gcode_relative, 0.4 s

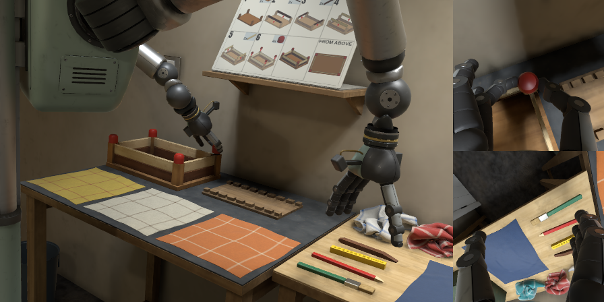R 508 -380 168, 0 0 -100, 0 100 0, 126, tips 0 -75 145, 23 74 147, 0 74 147, -23 74 147. L 595 399 114, 68 10 -73, 4 -99 -10, 24, tips 0 21 144, 23 -78 145, 0 -21 146, -23 -78 145. Base. Camera -138 -969 480, 48 85 -24, 88 -47 9

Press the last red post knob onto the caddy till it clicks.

T2 G91 G1 X0.0 Y-0.1 Z-6.6 A0.0 B0.0 C0.0 S9.6
